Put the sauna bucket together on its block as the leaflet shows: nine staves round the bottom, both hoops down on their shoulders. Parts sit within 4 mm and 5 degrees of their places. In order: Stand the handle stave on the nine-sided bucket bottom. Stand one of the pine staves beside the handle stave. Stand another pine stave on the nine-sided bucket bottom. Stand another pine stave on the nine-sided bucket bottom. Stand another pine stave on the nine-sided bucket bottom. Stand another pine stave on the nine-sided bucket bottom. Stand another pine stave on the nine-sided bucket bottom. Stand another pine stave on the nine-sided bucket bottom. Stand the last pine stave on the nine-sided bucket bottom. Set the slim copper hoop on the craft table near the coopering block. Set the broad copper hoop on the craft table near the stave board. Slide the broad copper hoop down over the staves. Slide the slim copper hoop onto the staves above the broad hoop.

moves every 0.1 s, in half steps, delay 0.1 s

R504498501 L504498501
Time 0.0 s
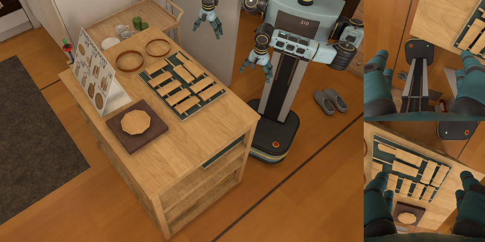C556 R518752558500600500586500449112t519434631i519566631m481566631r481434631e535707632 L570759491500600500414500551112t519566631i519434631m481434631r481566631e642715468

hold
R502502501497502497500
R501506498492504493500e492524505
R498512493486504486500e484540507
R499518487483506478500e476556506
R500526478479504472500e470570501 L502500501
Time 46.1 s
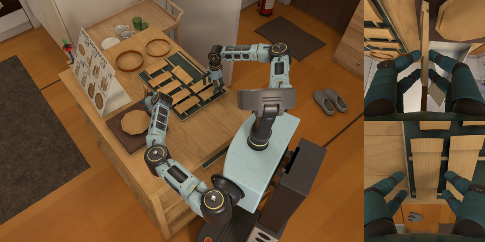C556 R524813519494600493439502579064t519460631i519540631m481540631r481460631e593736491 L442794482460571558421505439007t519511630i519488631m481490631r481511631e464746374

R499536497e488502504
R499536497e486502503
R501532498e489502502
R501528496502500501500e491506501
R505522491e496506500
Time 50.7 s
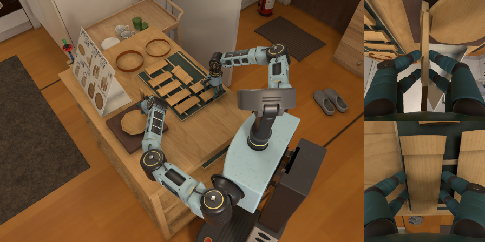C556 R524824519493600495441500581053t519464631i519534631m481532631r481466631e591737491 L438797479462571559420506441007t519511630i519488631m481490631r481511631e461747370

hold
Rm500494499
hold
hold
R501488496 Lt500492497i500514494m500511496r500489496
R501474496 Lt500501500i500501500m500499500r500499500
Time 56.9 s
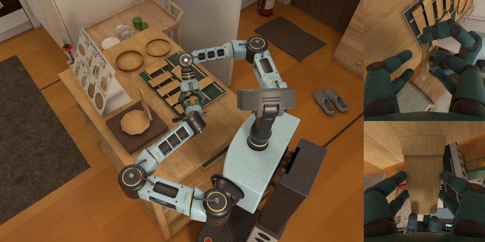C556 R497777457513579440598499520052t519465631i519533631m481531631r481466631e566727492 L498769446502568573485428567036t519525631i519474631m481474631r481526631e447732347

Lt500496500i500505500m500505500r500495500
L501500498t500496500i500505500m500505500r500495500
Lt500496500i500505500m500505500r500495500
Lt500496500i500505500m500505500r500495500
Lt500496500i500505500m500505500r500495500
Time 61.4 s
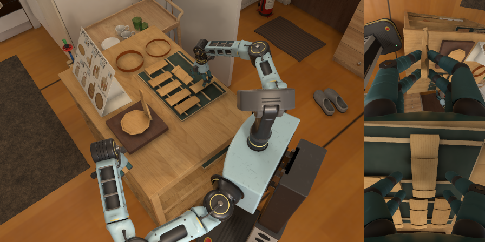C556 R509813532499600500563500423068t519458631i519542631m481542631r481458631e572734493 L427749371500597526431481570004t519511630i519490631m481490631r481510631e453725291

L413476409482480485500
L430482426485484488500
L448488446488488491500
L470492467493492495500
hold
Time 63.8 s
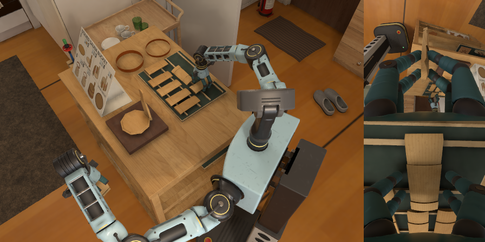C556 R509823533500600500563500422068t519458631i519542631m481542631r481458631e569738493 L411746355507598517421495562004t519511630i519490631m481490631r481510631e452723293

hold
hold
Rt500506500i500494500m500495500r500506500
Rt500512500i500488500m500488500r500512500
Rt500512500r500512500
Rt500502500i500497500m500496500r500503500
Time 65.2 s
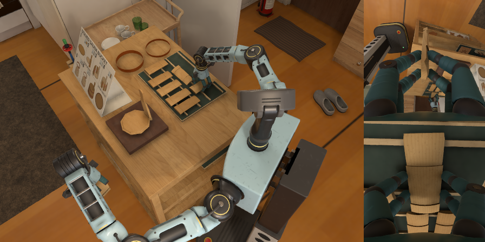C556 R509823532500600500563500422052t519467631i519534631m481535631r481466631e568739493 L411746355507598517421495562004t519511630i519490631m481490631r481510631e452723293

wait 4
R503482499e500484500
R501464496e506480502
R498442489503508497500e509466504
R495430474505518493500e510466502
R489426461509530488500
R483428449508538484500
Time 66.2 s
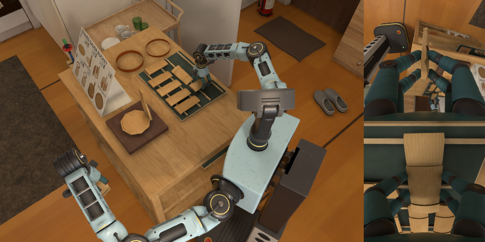C556 R509817531501600502560501420052t519467631i519534631m481535631r481466631e570734493 L411746355507598516421496562004t519511630i519490631m481490631r481510631e452724293

R481434443509542482500 L501498498
R478436440508544479500
R479440438507546477500
R477444437505546476500
R478450434503546475500
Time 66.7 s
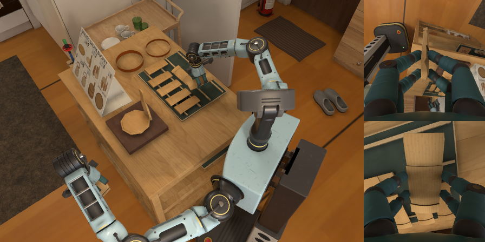C556 R506804521513599506536501407051t519467631i519534631m481535631r481466631e568728492 L411745355507598516421496562004t519511630i519490631m481490631r481510631e452723293

R477454431502546477500
R476460429502546477500 Lt499487494i501522487m501522487r501477487
R473464425502546477500
R472470423500546477500
R473474421499546476500
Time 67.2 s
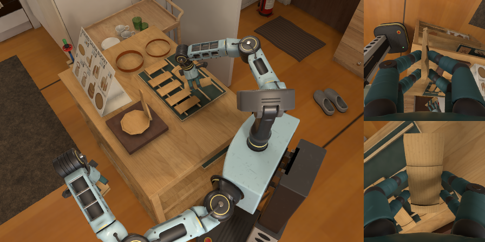C556 R501795508529596502505500400051t519467631i519534631m481535631r481466631e558724490 L411745355507598516421495562004t518511630i519491630m481490630r481510631e452723293

R473478419497546475500
R473480419494546476500
R473480419493546478500
R473482421491546479500
R475482422491546479500
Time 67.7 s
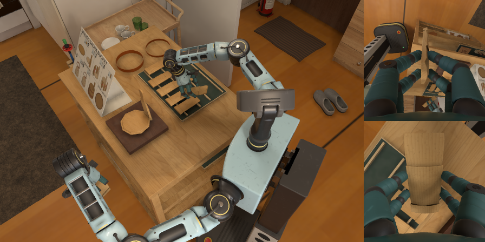C556 R496790492543589489474501403051t519467631i519534631m481535631r481466631e547724486 L411745355507598516421495562004t518511630i519491630m481490630r481510631e452723293

R475482422489546479500
R475482422488546480500
R475482422488546482500
R476482422486546482500
R476482422485546483500
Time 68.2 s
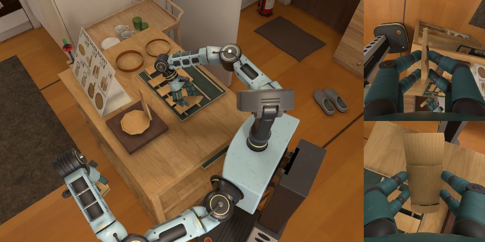C556 R490787476549582469445501416051t519467631i519534631m481535631r481466631e539727482 L411745355507598517421495562004t518511630i519491630m481490630r481510631e452723293

R476482422482546485500e485508490
R478482423482546485500
R478484423482546486500
R478484423479546488500
R476482422478548489500
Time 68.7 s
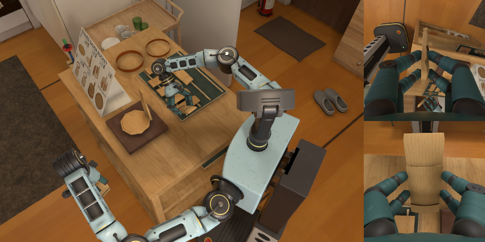C556 R485783460544572446422501437051t519467631i519534631m481535631r481466631e536728480 L411745355507598517421495562004t518511630i519491630m481490630r481510631e452723293

R476482422478548489500
R478482423478548491500
R480482424479546494500
R483484433481540495500
R487486446484534498500
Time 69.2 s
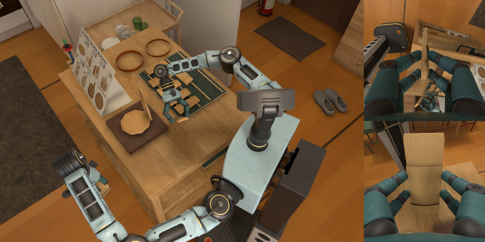C556 R480780444529560426407501464051t519467631i519534631m481535631r481466631e540730483 L411746355507598517421495562004t518511630i519491630m481490630r481510631e452723293

R491490467487522499500
hold
R502498494
hold
hold
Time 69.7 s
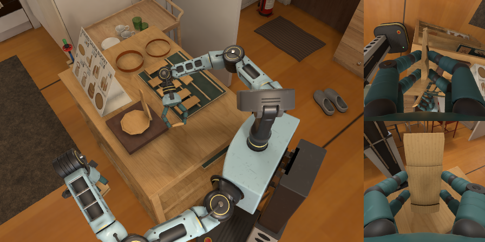C556 R478778436518554418402500479051t519467631i519534631m481535631r481466631e543731485 L411745355507598517421495562004t518511630i519491630m481490630r481510631e452723293

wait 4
R504500501
hold
hold
B500500498
B499501492
B499503483
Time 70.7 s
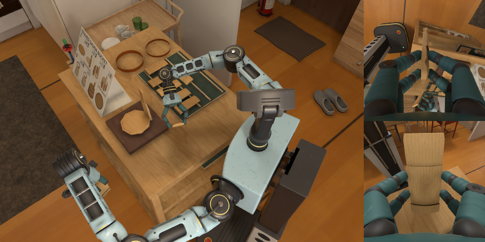C556 R478778437518554418402500479051t519467631i519534631m481535631r481466631e543731485 L411745355507598517421495562004t518511630i519491630m481490630r481510631e452723293

B498505473
B498507464
B497509456
B497510449
B496511441
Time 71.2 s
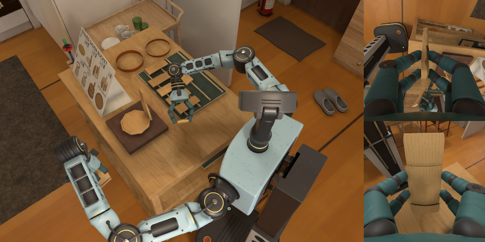C556 R485778442509554416401500490051t519467631i519534631m481535631r481466631e555731483 L410745368509598516428495570004t518511630i519491630m481490630r481510631e444723302

B496512434
B495513429
B495514425
B495515421
B495516418
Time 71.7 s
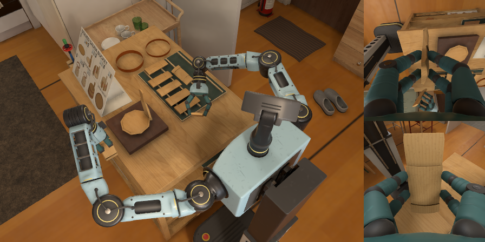C556 R504778451488554416401500514051t519467631i519534631m481535631r481466631e582731473 L413745397513598513447496585004t518511630i519491630m481490630r481510631e430723325

B495516416
B495516415
B495516416
B495515418
B496515420
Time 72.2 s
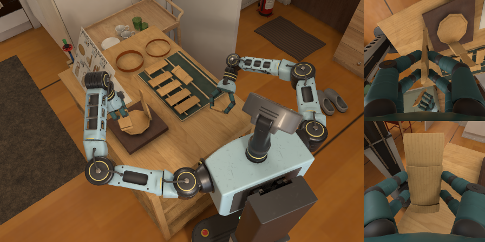C556 R529778455463554424410500543051t519467631i519534631m481535631r481466631e611731453 L426746432516598509476496597004t518511630i519491630m481490630r481510631e421723357

B496514424
B495514429
B495512434
B496511440
B497510447
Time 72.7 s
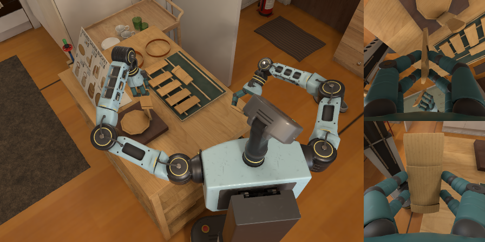C556 R552778452444554437425500566051t519467631i519534631m481535631r481466631e630731428 L446746458518598504503496600004t518511630i519491630m481490630r481510631e421723387

B497509455
B498507464
B498505473
B499503482
B499502491
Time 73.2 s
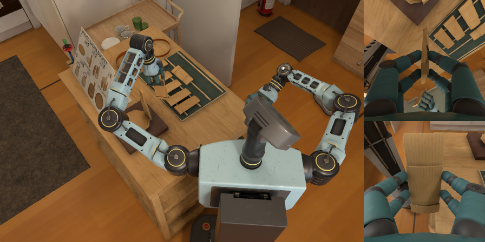C556 R564778448435554446436500577051t519467631i519534631m481535631r481466631e637731413 L461746470518598501518496598004t518511630i519491630m481490630r481510631e425723404

hold
hold
L490506509
L478516524
L457530545
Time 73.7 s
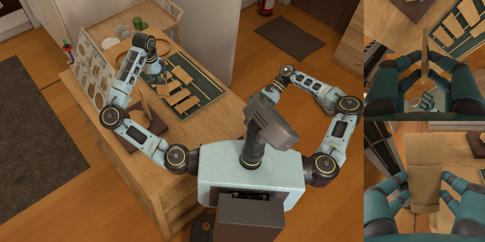C556 R565778448434554447437500578051t519467631i519534631m481535631r481466631e638731411 L462746471518598501520495598004t518511630i519491630m481490630r481510631e426723406

L439544564
L425556578502502501500
L420564585
L413570580501502503500
L407576569501502503500
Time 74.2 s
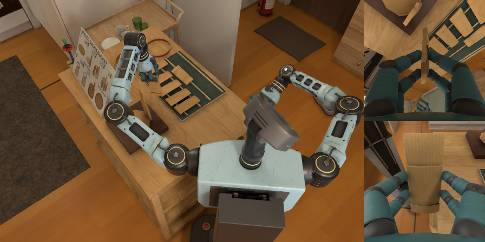C556 R565778448434554447437500578051t519467631i519534631m481535631r481466631e638731411 L450754484519598500521496598004t518511630i519491630m481490630r481510631e429725411

L401582545
L400588519
L417596498
L441604486503500503500
L465606480
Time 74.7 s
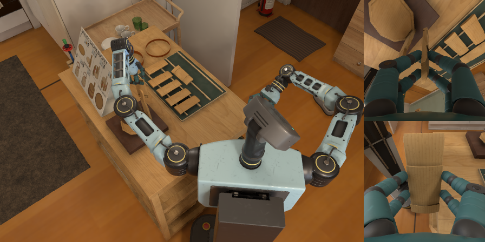C556 R565778448434554447437500578051t519467631i519534631m481535631r481466631e638731411 L432771493519598500521496598004t518511630i519491630m481490630r481510631e435728418

L482600480
L490580481
L496558483
L497532486
L499514491
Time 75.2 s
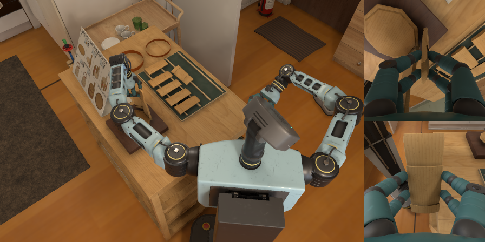C556 R565778448434554447437500578051t519467631i519534631m481535631r481466631e638731411 L427790490518598500522496598004t518511630i519491630m481490630r481510631e431735414

L500504494
Lt501487494i499522488m499522488
hold
hold
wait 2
L505496498
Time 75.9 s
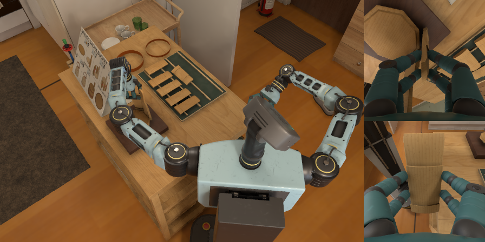C556 R565778448434554447437500578051t519467631i519534631m481535631r481466631e638731411 L426792489518598501522496598004t519511630i519491630m481490630r481510631e430736413

L506496496
hold
hold
L503496497
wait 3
L500502494
L499506491
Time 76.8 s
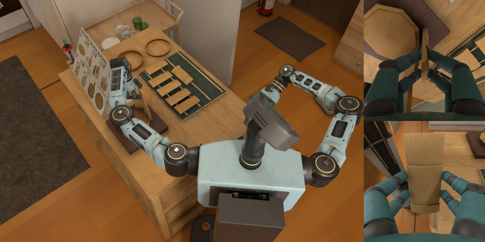C556 R565778448434554447437500578051t519467631i519534631m481535631r481466631e638731411 L427791489518598501522496598004t519511630i519491630m481490630r481510631e430736413

L495508490499500502500
L495508490
hold
L500502494
hold
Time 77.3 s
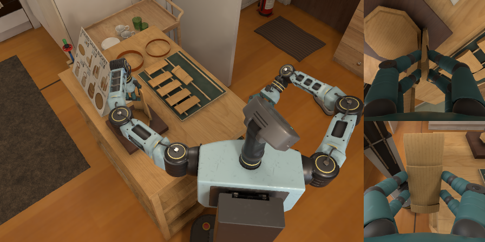C556 R565778448434554447437500578051t519467631i519534631m481535631r481466631e638731411 L426793488517599500522496598004t519511630i519491630m481490630r481510631e429737412

hold
hold
L501498496
L501500496
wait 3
L503500497
L503502497
hold
hold
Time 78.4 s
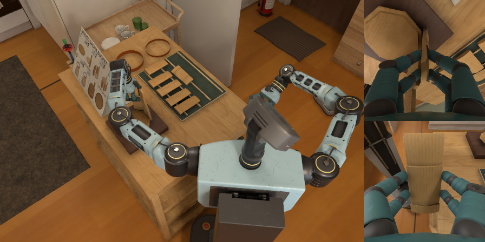C556 R565778448434554447437500578051t519467631i519534631m481535631r481466631e638731411 L426794488517599500522496598004t519511630i519491630m481490630r481510631e429737411

hold
L501498498
L501494496
L500494494
L501496492
L502496488
L504496489
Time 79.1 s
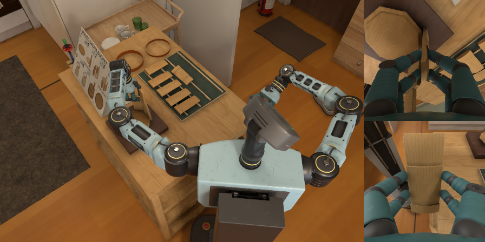C556 R565778448434554447437500578051t519467631i519534631m481535631r481466631e638731411 L426794487517599500522496598004t519511630i519491630m481490630r481510631e429737411

L506496490
L505498491
hold
L502500494
hold
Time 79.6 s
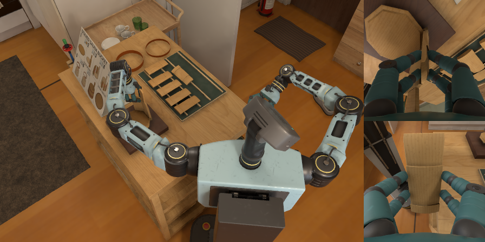C556 R565778448434554447437500578051t519467631i519534631m481535631r481466631e638731411 L426794486517599500522496598004t519511630i519491630m481490630r481510631e427737410

hold
hold
L501496498498500499500
hold
hold
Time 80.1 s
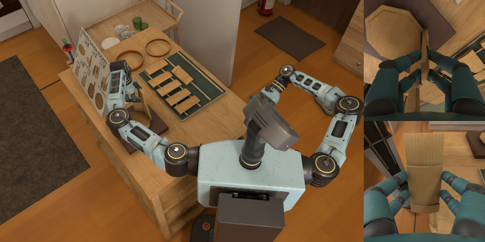C556 R565778448434554447437500578051t519467631i519534631m481535631r481466631e638731411 L426794486517598500522496598004t519511630i519491630m481490630r481510631e427737410

L502496494499500502500t499487495m501521489r501476487
L502498494
hold
hold
Lt500490495i500517491m500517492r500482490
L503498497t500497499i500506498m500506498r500494498
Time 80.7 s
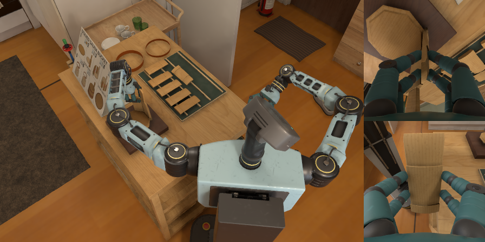C556 R565778448434554447437500578051t519467631i519534631m481535631r481466631e638731411 L426794486517599499522497598004t518511630i519491630m481490631r481510631e428737410

Lt500501500i500499500m500499500r500501500
Lt500503500i500497500m500497500r500503500
Lt500505500i500495500m500495500r500505500
Lt500518500i500482500m500482500r500518500
Lt500522500i500477500m500477500r500523500
Lt500517500i500481500m500481500r500518500
L501498496
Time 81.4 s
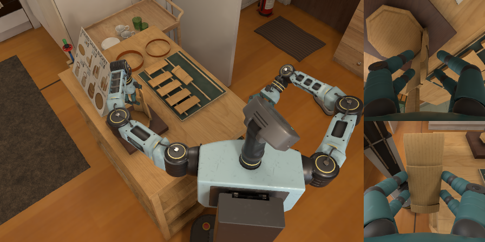C556 R565778448434554447437500578051t519467631i519534631m481535631r481466631e638731411 L426794486517599499522497598043t518531631i519472631m481472631r481529631e428737410

Lt500502500m500496500
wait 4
L501496496
L499480497
L497462497
L493436497
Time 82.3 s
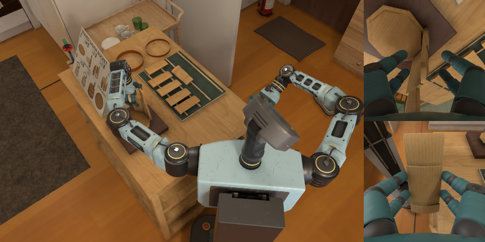C556 R565778448434554447437500578051t519467631i519534631m481535631r481466631e638731411 L426793486517599499522497598054t518535631i519465631m481465631r481535631e428737410

L490416498502502501500
L491396496504504500500
L497384497506508500500
L510374491511512500500
L530376484513516501500
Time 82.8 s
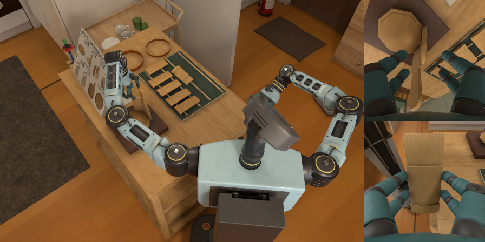C556 R565778448434554447437500578051t519467631i519534631m481535631r481466631e638731411 L424777486517599501523495597054t518535631i519465631m481465631r481535631e427732410

L561396470515518499500e478472468
L591422458515518499500
L615452448513518499500
L627472442514518497500
L632486442512516496500
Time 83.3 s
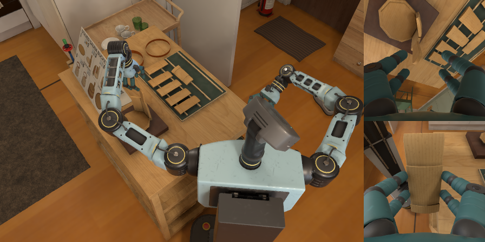C556 R565778448434554447437500578051t519467631i519534631m481535631r481466631e638731411 L436758481517598509534486593054t518535631i519465631m481465631r481535631e423727403

L635492441512516496500
L636492441512516496500
L637494439511516494500
L637492439511518494500
L635494439511516494500
